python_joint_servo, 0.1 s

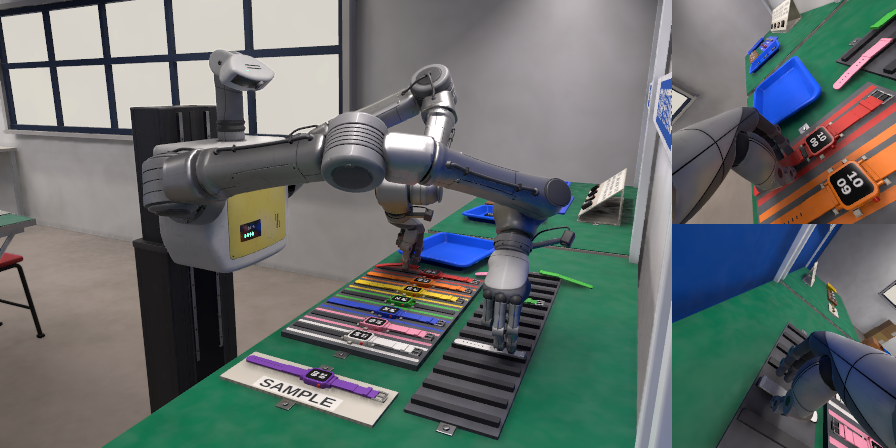R joints 105 20 -114 48 -78 96 -49, 712 -88 31, 0 0 -100, -1 -100 0, 29, tips 15 28 134, 26 73 135, 7 73 136, -11 44 71. L joints 114 51 -120 123 -80 87 -10, 409 228 27, -9 0 -100, -1 -100 0, 15, tips 16 -35 134, 26 -66 135, 6 -67 135, -12 -46 60. Torso joints 570. Base. Camera 850 -956 444, -47 85 -24, 88 48 -1
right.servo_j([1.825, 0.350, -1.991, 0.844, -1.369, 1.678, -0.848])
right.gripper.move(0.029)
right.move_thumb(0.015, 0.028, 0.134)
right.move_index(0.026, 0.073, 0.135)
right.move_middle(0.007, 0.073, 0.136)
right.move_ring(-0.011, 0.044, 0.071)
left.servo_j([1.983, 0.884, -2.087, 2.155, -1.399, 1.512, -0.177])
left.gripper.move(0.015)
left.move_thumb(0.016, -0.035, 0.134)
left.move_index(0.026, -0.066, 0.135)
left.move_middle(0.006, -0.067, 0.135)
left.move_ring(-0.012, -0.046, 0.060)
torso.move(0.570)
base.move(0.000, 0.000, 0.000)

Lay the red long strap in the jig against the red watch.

right.servo_j([1.825, 0.354, -1.991, 0.851, -1.370, 1.676, -0.846])
right.move_thumb(0.014, 0.028, 0.135)
right.move_ring(-0.011, 0.043, 0.071)
left.servo_j([1.983, 0.882, -2.086, 2.154, -1.398, 1.512, -0.177])
left.gripper.move(0.001)
left.move_thumb(0.015, -0.046, 0.131)
left.move_index(0.025, -0.061, 0.134)
left.move_middle(0.007, -0.062, 0.133)
